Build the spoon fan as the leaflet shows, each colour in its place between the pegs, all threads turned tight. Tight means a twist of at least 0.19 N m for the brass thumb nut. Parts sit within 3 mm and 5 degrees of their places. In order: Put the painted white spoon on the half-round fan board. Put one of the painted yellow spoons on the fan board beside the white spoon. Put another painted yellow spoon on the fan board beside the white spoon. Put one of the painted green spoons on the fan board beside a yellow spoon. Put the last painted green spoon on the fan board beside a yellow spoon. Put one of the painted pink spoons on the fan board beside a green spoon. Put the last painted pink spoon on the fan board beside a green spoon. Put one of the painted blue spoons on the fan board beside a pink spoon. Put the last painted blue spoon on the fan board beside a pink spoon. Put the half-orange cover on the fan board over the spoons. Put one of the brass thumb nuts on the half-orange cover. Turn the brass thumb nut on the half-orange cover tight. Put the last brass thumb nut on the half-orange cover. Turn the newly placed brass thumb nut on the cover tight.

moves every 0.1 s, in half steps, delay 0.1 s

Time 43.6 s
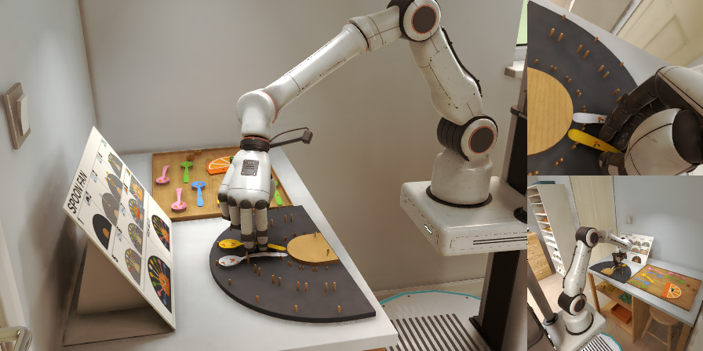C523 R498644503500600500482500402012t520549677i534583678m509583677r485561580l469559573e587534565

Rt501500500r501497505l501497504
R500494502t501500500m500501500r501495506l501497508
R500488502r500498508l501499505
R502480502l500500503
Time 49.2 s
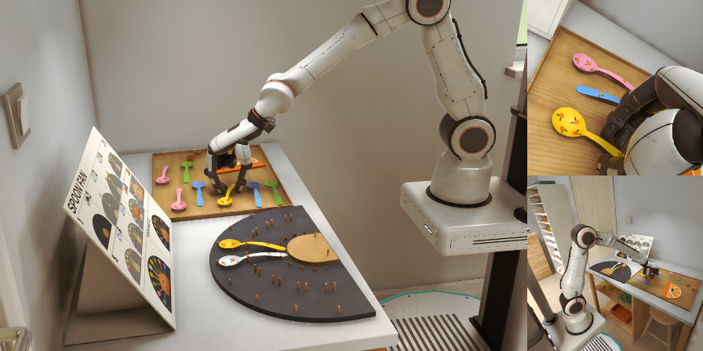C523 R477647581500600500400500508019t521546676i533586678m509587678r486557594l470555585e598528581

Rt500504500i500495500m500496500
Rt500504500i500494500m500496500
Rt500504500i500494500m500496500
Rt500499500i500499499m500495500
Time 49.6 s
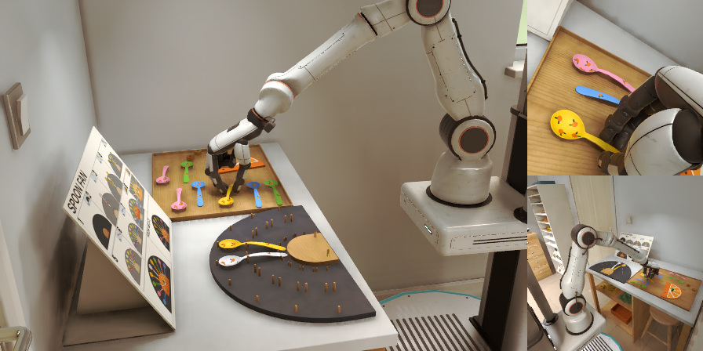C523 R477647581500600500400500508009t521550677i534580679m509582678r486557594l470555585e598528581

Rt500503499i500498499m500500499
Rt501508498i499497499m500499499r500500498l500501498
Rt501512497i499495499m500498499r500500496l501500496
Ri499494498m500496498r500500496l501501496
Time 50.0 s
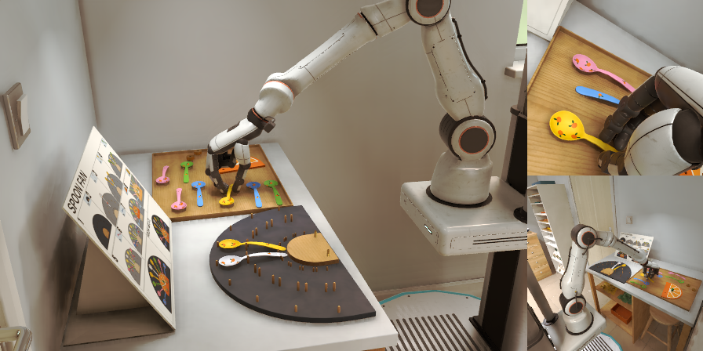C523 R477646581500600500400500508008t521551677i534579678m509581678r486557592l470556583e598528581

Rt501510497i499493498m500495498r500500496l501501496
R502492502r500500496l501501496
R502484502r500501496
R500476500r500501496l500501497
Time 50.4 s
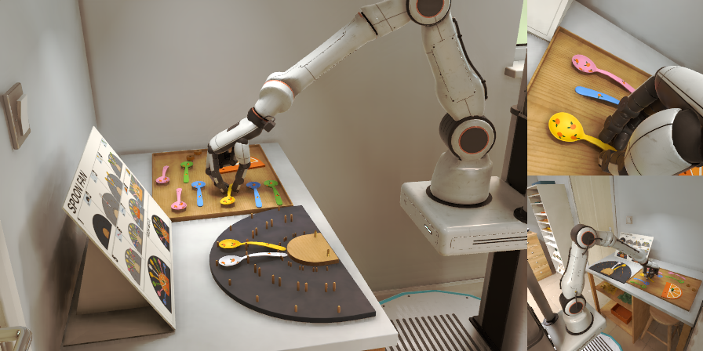C523 R477646581500600500400500508007t521552677i534579679m509581678r486557587l470557578e598528581

R501470496r499501496l500501497
R509460473500508500500
R517452445500518498500r499501497l500501497
R522462423502522498500
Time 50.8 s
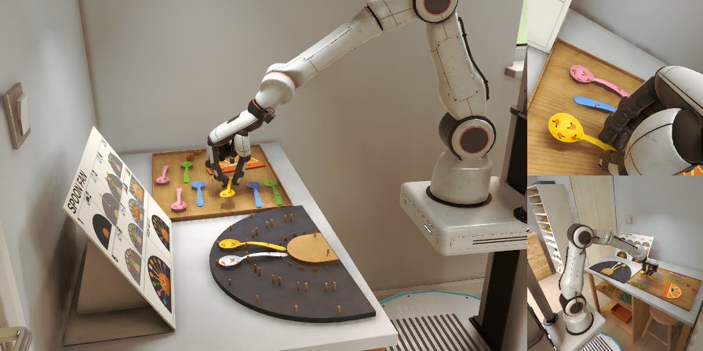C523 R478639577500600499401500512007t521552677i534578679m509581678r486558582l470558574e602526580

R523480412502520500500
R526494404500520500500r500502499l500501499
R527496398500522498500
R527496394500524498500
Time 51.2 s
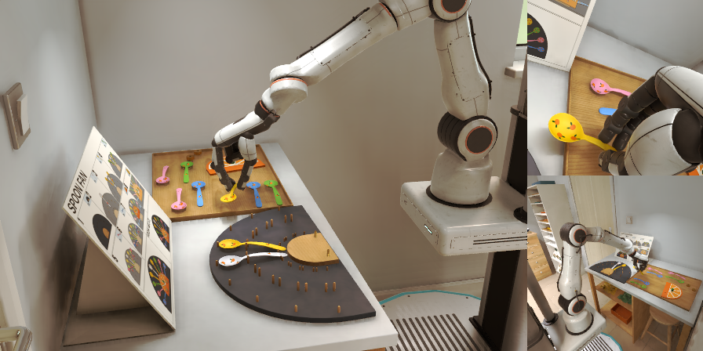C523 R483635557500600500404500529007t521552676i534578679m509581678r486560580l469559572e607525574

R527498396500524500500
R529502399500522498500
R527502398500522498500
R527500398500522498500
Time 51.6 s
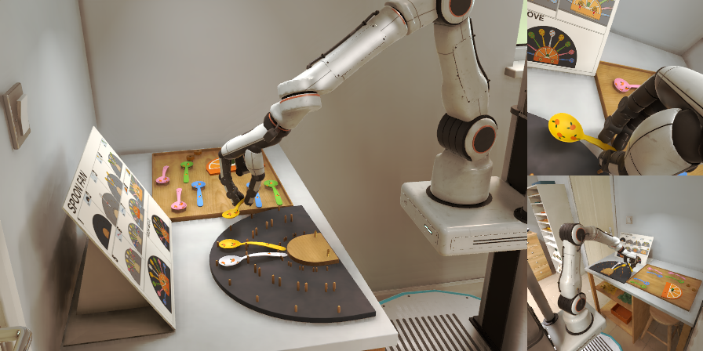C523 R489634535499600501411499546007t521552676i534578679m509581678r486560580l469560572e606526567

R529500397498522498500
R529500395498522498500
R527502400500522498500
R527502398499522496500
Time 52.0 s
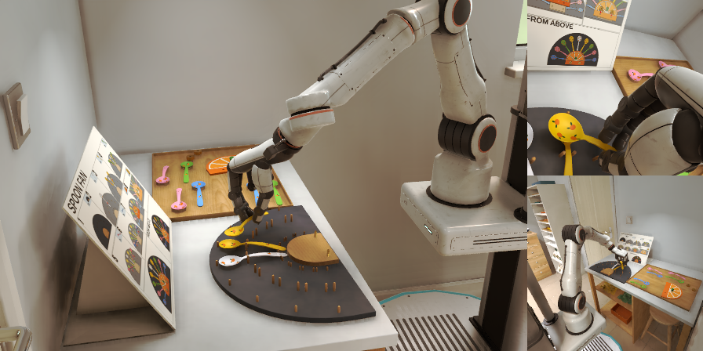C523 R495634512499600501421499561007t521552676i534578679m509581678r486560580l469560572e601530556

R527504400498522496500
R526506404498520498500
R525510414498518498500
R518516437498514498500
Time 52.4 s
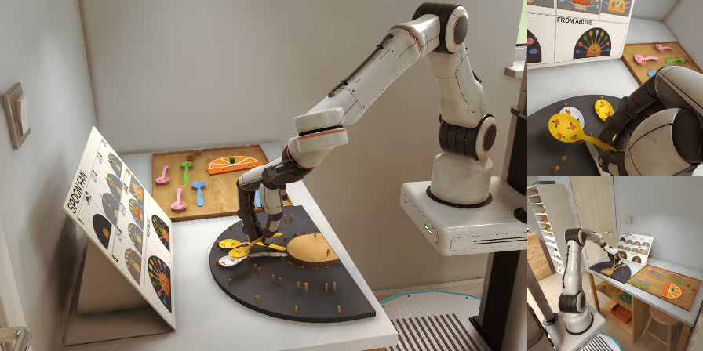C523 R501635491499600501432499574007t521552676i534578679m509581678r486560580l469560572e596538542

R513520458500510498500
R505514479
R503504496498500498500
hold
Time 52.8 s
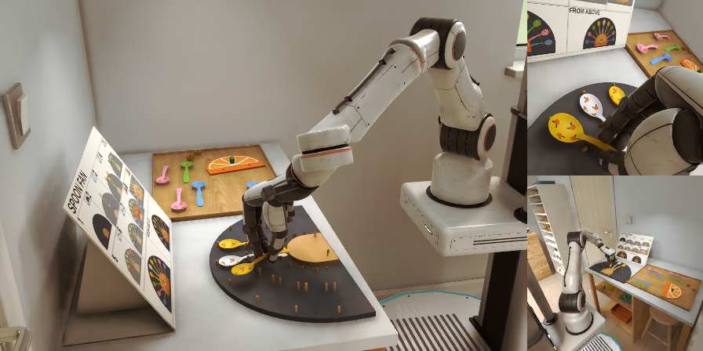C523 R503639482500600501437499578007t521552676i534578679m509581678r486560580l469560572e593544534

Rt503510497m499494497r500501499
hold
R500500502500506500500
R502500502500514500500
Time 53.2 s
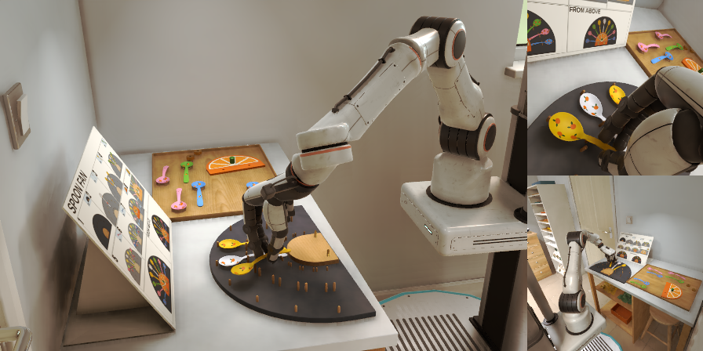C523 R503639483500600500438500578005t522553676i534578679m509579677r486561579l469560572e593544534

R502502502500516500500i498493497m500498499
R502502504500516500500
R502508504500512500500t499503499i500498499
R502512502t498494502i501503501m500504502r500498506l501497506
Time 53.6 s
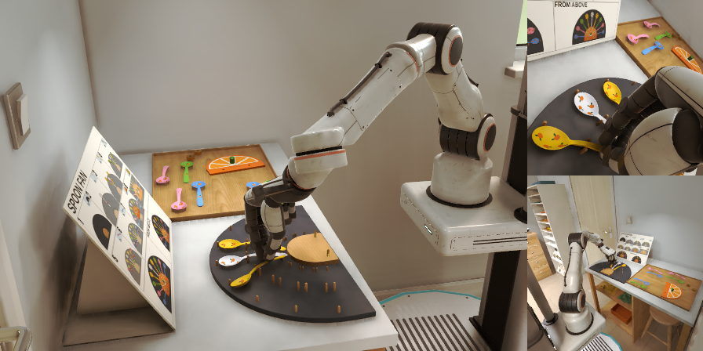C523 R503639483500600500447500585000t523559674i533574677m509576675r486561579l469560572e591546532

R502512502t498498502i501499501m500500502r500496515l501496513
Rr500497513
Rt500503500m500503501
R502498502t500501500i499500500m500501501
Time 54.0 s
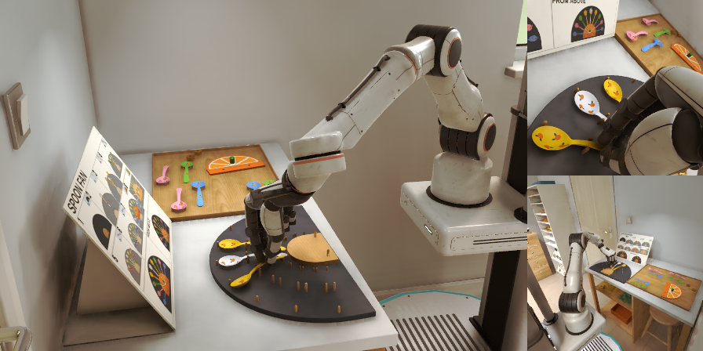C523 R503641483500600501448500585000t521556676i534574678m509577677r486557593l469556584e590547532

Rt500503499i499499500m500499500r500500499l501500499
Rt500505498i499498499m500497499r500500496l501500496
Rr500500496
Rt501504499i500498499r500500496l500500496
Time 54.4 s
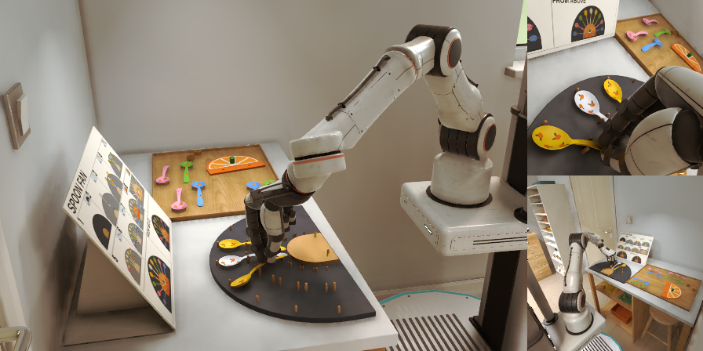C523 R503641483500600501448500585000t521558676i533573678m509578677r486557591l470556582e590547532

R502496502r500501496l500501497
R500492502l500501497
R500488502r500501497l500501498
R502484502t501503499m500499500r499501498l500501498
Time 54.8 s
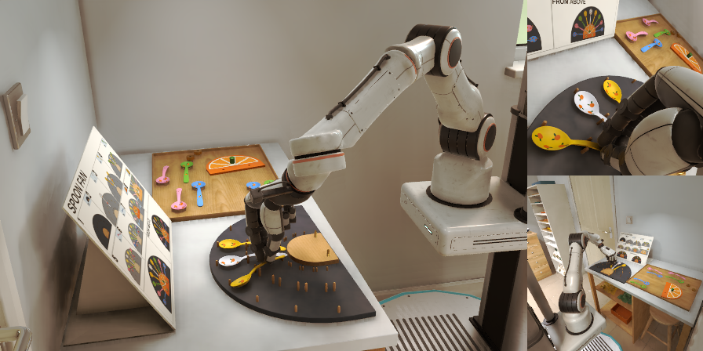C523 R503640483500600501448500585000t521559676i533573678m508576677r486558587l470557578e590547532

R500482500500494500500t500502499i500499500m501500500l501500500
R498486500500480500500t500496500i500505500m500505500r500500503l501500502
R498490500500472500500t500489501i501510501m500509501l501498506
R498490500500470502500t500487501i500513500m500510501r500500503l500498506
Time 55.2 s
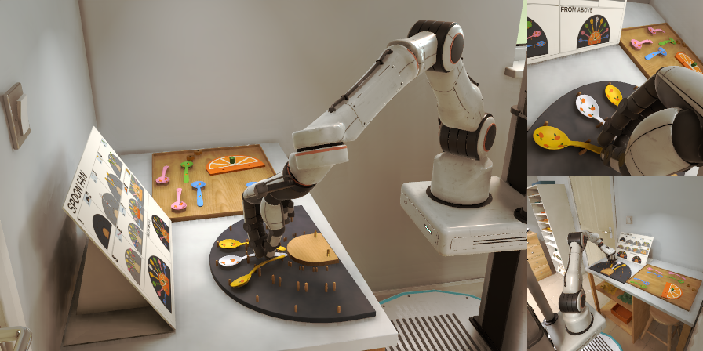C523 R503638483501600501440500580000t521557675i534576678m509579677r486558587l470557579e592545533

R496492501500470502500r500500503l500498504
R496496501498470500500r500500503l500500502
R498496500498476500500r500500503
Rr500500503
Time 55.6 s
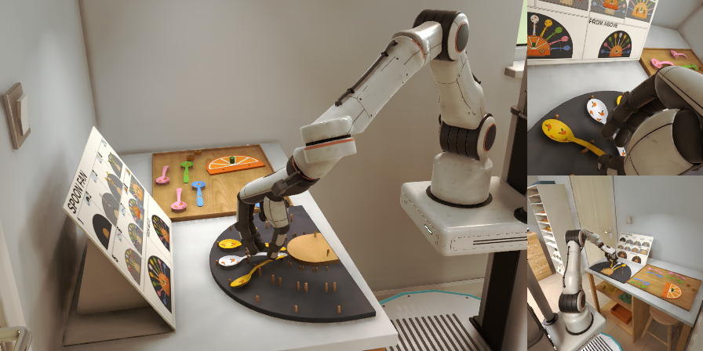C523 R502637482500600501424500565020t521546676i534587678m509587678r486558591l469555584e595541537

Rr500499502
hold
hold
R499504506496500488500
R495508511495500474500
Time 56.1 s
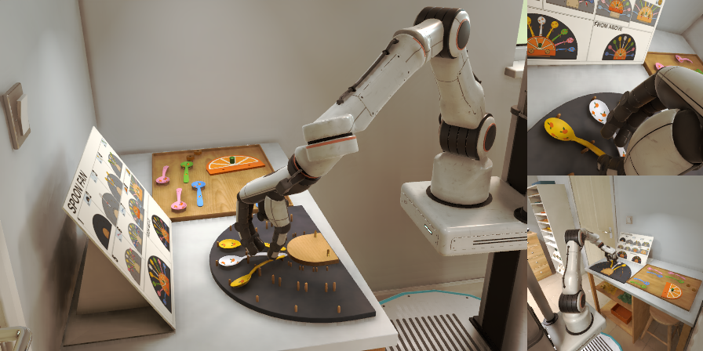C523 R502637482500600500422500563020t521546676i534587678m509587678r486557594l469555584e596539539

R492510513494500469500
R495508509492498473500
R501514506494498483500
R504518503
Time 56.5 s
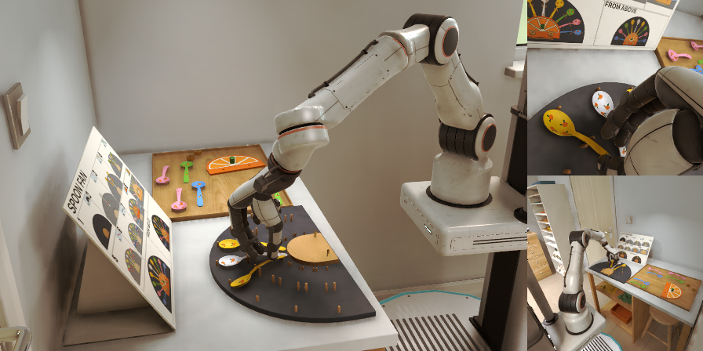C523 R502639483520598497423518562020t521546676i534587678m509587678r486557594l469555584e590543539

R506518501
R506514501
R504508501
R504504501
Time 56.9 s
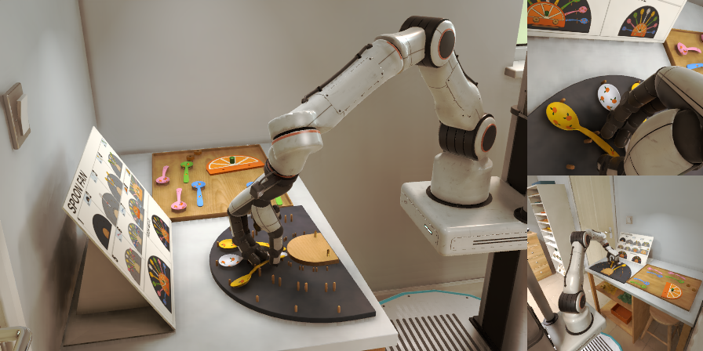C523 R502643483523597496424521561020t521546676i534587678m509586677r486557594l469555584e589544538

hold
Rt500502500i500498500m500500501
Rt500504500i500496500m500498501
Rm500498501
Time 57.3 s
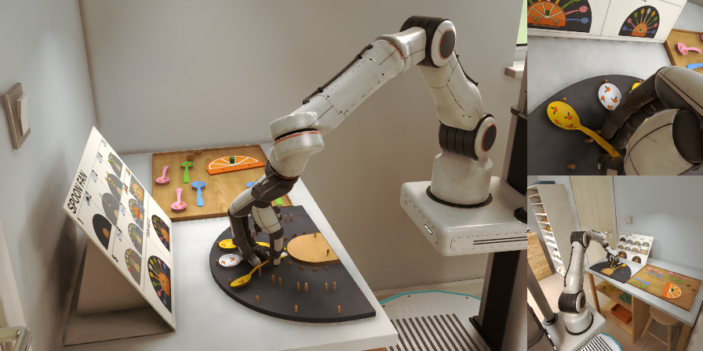C523 R503643483522597496424520561019t521546676i534587678m509585677r486557594l469555584e589544538

Rt500504500i500496500m500497501
Rt500504500i500496500m500497501
Ri500499500m500496500
Rt500499500i500501500m500499500
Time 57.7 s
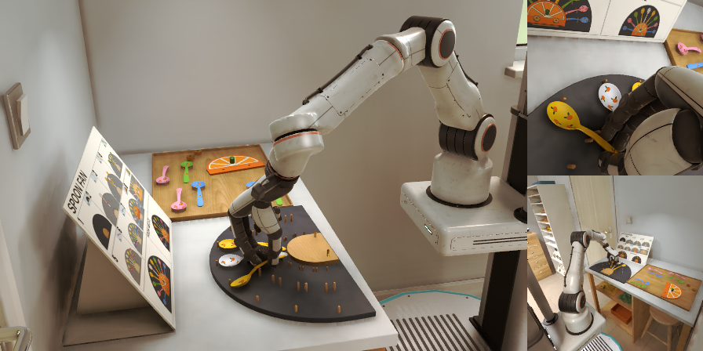C523 R503643483522597496424520561010t522550677i534583678m509581678r486557594l469555584e589544538

Rt500503499i499498499m500499499r500500499
Rt500507498i499495499m500498499r500501496l501501497
Rt501510497i499494498m500496498r500500496l501501496
Rr500500496l501501496
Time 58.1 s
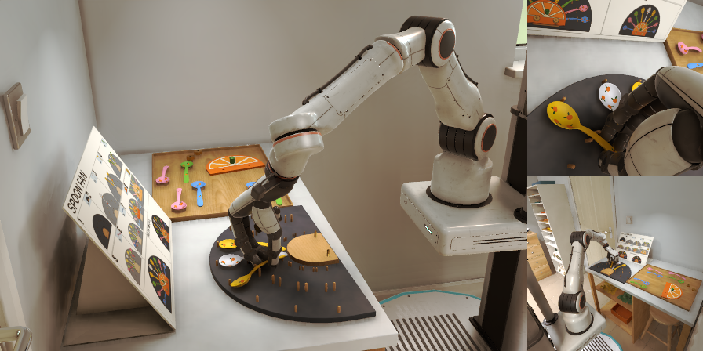C523 R503643483523597496424520561008t522551676i534582678m509580678r486558591l470556582e589544538

R502494502r500500496l501501496
R502486502i499495499r500500496
R500480502r500501496l500501497
R502478502500502502500t500504499r499501496l500501497
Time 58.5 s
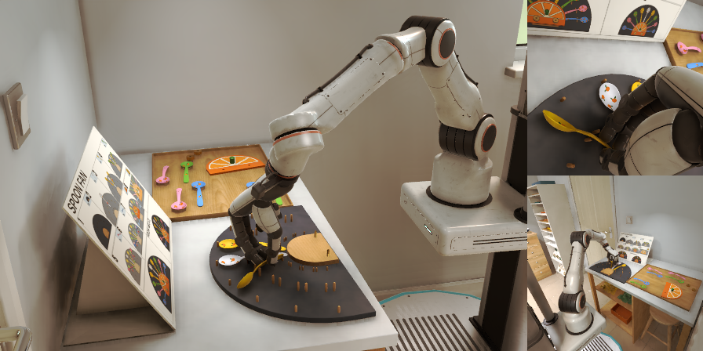C523 R503642483523597496424521561001t522557675i533580677m509577676r486557587l470557578e589544538

R506484503503508510500m500498499r499501496l500501497
R513492504504516516500i500498499r500501496l500501497
R517496504505520520500i500497499l500501497
R516496502507520519500r500502498
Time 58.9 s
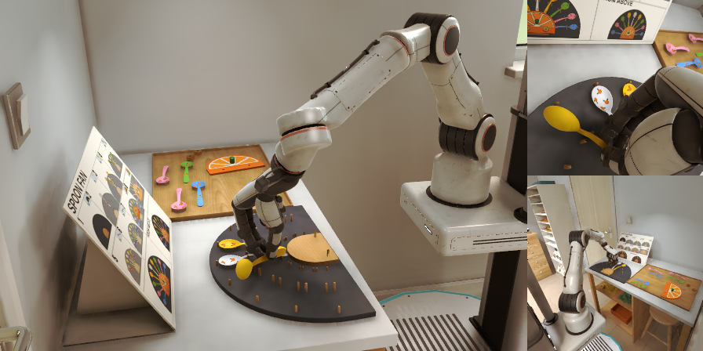C523 R504639484516599496427515567000t522558675i533579677m509577676r486558582l469559574e591542539

R516498502509520519500r499502499
R515500504508518517500m499497499r499502499
R510498503505512509500t500504499
R504498501
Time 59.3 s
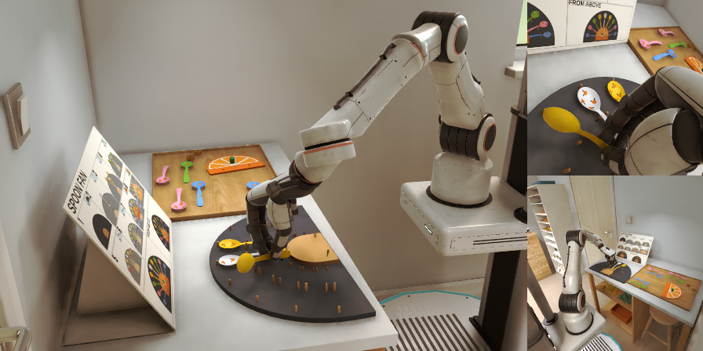C523 R506639484501600499437501577000t522557675i533578677m509577676r486560580l469559572e595541536

Rm500498500
R500498502500500500500
hold
hold
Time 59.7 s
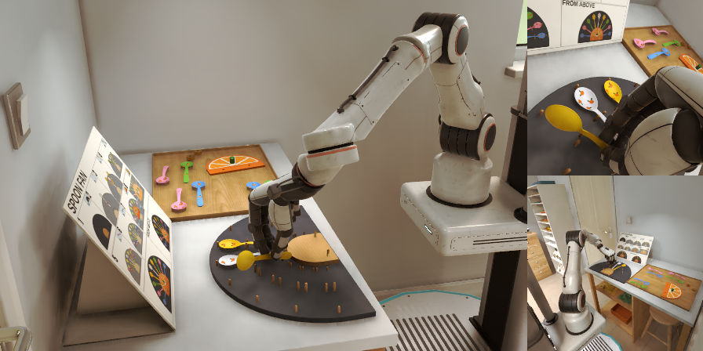C523 R506639484500600500438500579000t522557675i533578677m509576677r486561579l469559572e595542536

R502492502
R502484504
R499468510504498501500
R495458523506494503500
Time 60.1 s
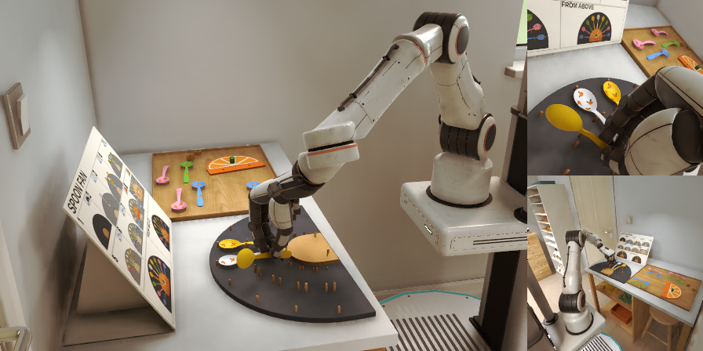C523 R506638484500600500438500579000t522557675i533578677m509576677r486561579l469559572e595541536

R485464552511488505500
R476474582515486506500
R474484594517484508500
R471488601517484510500
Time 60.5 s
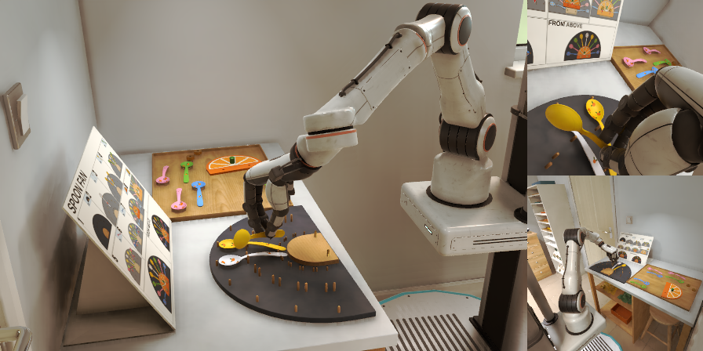C523 R502631495496600508432492573000t522557675i533578677m509576677r486561579l469559572e598537542

R473494600517484510500
R472498598518484512500
R472500596518486512500m500497499
R472500598516486512500
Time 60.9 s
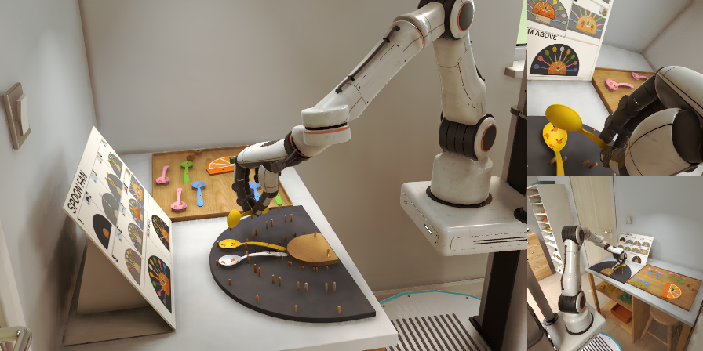C523 R495629517487597519425478562000t522557675i533578677m509576677r486561579l469559572e601531551

R473500600516486514500
R475500602516486516500t500505499
R475500600516484514500
R473500600514486514500i499497500
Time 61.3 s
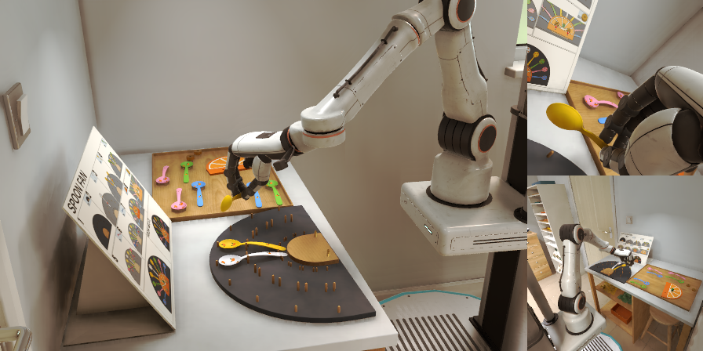C523 R488629539476593528421465550000t522557675i533578677m509576677r486561579l469559572e605528560

R473502600514486516500i499496499
R475502600514486516500
R475506600512486517500t500506498m500496498
R474508598510486517500
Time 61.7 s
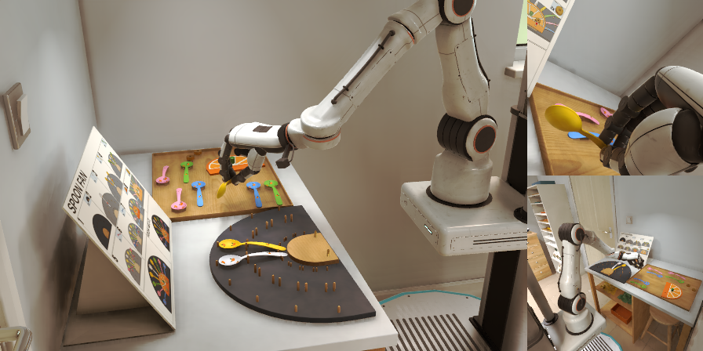C523 R480629561464587534420452537000t522557675i533577677m509576677r486561579l469559572e606526567

R476516592510488517500
R480522581510490515500m500497499
R487530554506492511500
R495534527503496510500
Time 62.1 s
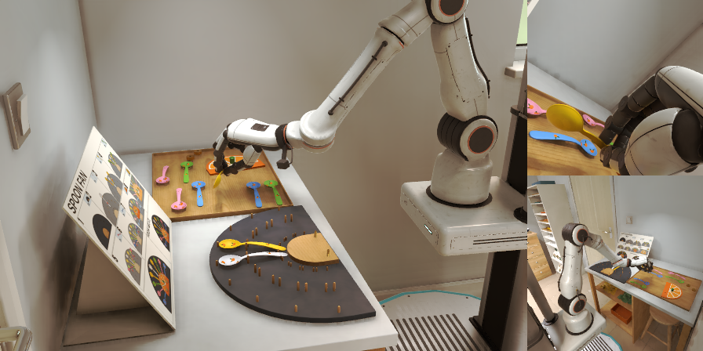C523 R474632581451580536423442525000t522557675i533577677m509575676r486561579l469559572e603526572

R499536510
R501532504
R500528502
R502522500
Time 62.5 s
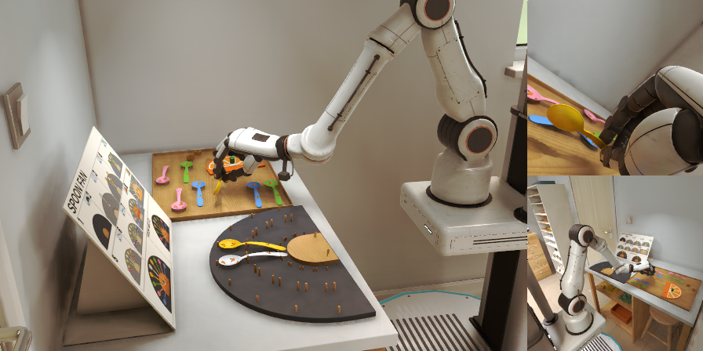C523 R473640584448577536425438523000t522557675i533577677m509575677r486561579l469559572e596529572

R502518500
R502512502t500505499i500498500m500498499
R500506502t500502500i500499500m500499500
Rt500499500i500500499m500501500
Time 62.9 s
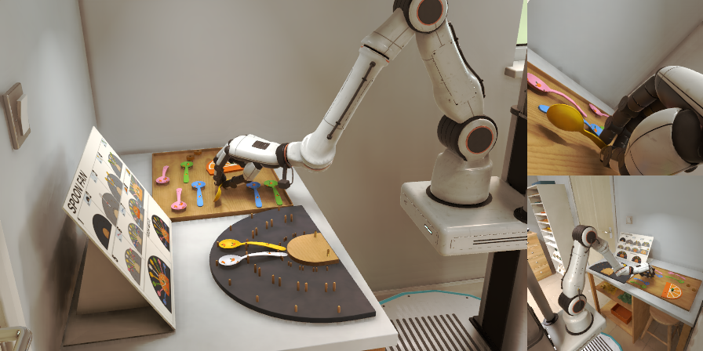C523 R473644584447577536425438523000t522557675i533577677m509575677r486561579l469559572e593531571

Rt500499500i500501500m500502500
Rt500497500i500503500m500503500
Rt500497500i500504500m500504500r500500501l500500501
Rt500494500i500505500m500507500r500498506l501498505
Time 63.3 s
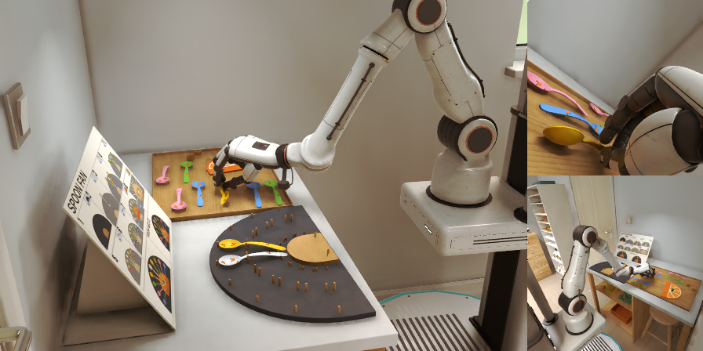C523 R473644584447577536425438523001t522556676i533579677m509577677r486561579l469559572e592531571

Rt500494501i500505501m500506501r500498505l500498504
Rm500504501r500498509l501497507
Rm500502501l500500505
Rt500498500r500499507l500501504
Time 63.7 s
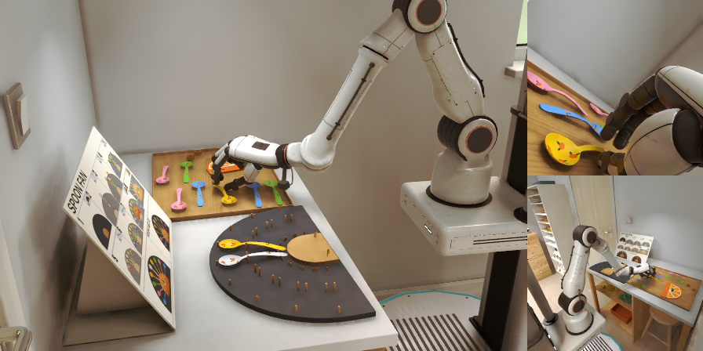C523 R473644584447577536425438523013t521550676i533584678m509584678r486558586l469557578e592531571

R508498499t500498500r500500503l501500502
R514494496t500498500r500500502l501500502
R520490495r500500501l501499502
R522488495500500498500
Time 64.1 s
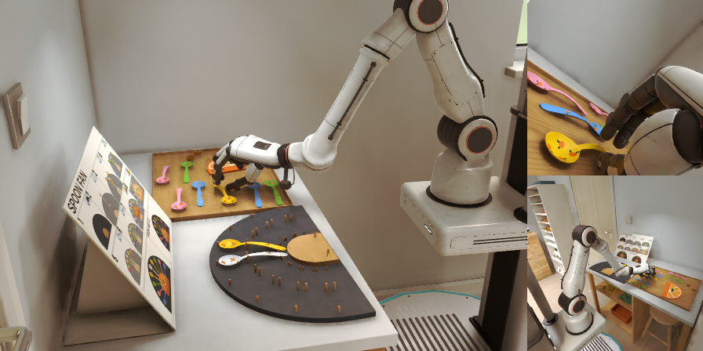C523 R474644584447577536425438523015t521548676i533585678m509585678r486558593l469557582e593530571

R522478495495498493500
R516470496490496485500t500499500i500502500m500502500l500499501
R508470501487492477500
R499478504486488472500
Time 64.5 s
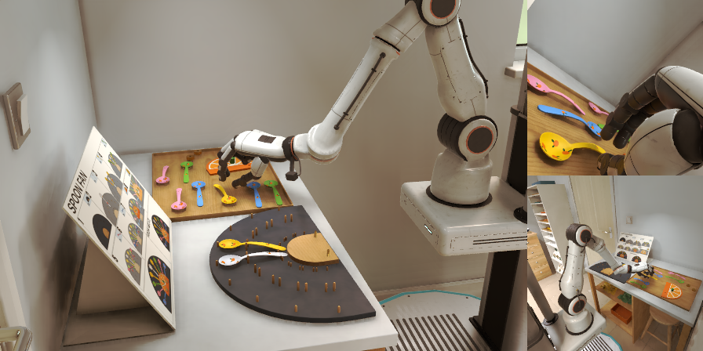C523 R478640583451581533421443524017t521547676i533585678m509585678r486557594l469556584e602527573

R493480505484486472500
R492484503485488474500l501500500
R494490503487490477500
R494494501490492483500
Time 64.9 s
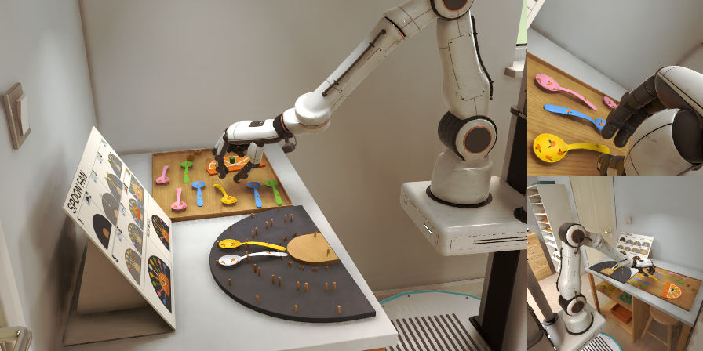C523 R478637582467592520409463521019t521547676i533587678m509587678r486557594l469555584e609524577

R496496501492494487500
R494496501492494487500
R494498501493494489500
R494500501494496489500
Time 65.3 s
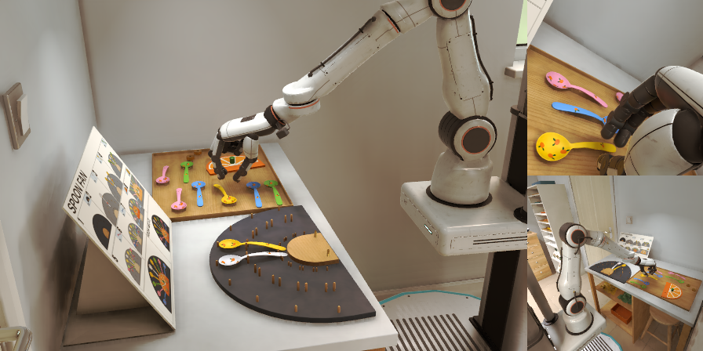C523 R477637582478597512405476518019t521547676i533587678m509587678r486557594l470555584e609524578

R494502503495496491500
R496502502495496491500
R496502502494496489500
R492504503494496487500
